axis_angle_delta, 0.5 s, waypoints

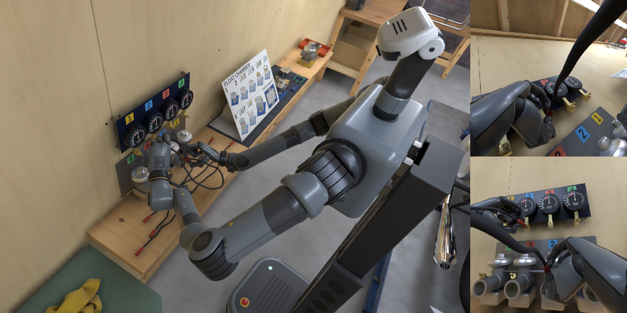R 591 105 108, 51 75 -42, 73 -12 67, 0, tips 17 35 108, 25 57 109, 6 45 63, -14 43 55. L 624 196 242, 77 -56 -31, -17 29 -94, 0, tips 17 -35 107, 25 -57 109, 6 -45 63, -14 -43 56. Base. Camera 10 736 1039, 35 -60 -72, -78 -61 14

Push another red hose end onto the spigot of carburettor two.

right position: 0.6 0.1 -0.5; rotation: -0.34 0.94 -0.03 0.1; thumb: 0.3 1.2 -0.6; index: -0.1 -1.2 -0.8; middle: 0.0 -0.1 0.0; ring: 0.0 -0.1 0.1
left position: 0.8 0.0 0.0; rotation: 0.04 -0.42 0.91 1.7; thumb: 0.5 -2.3 -1.5; index: -0.2 2.2 -1.7; middle: 0.0 0.0 0.0; ring: 0.0 -0.1 0.0
base: 0.0 0.0 0.0
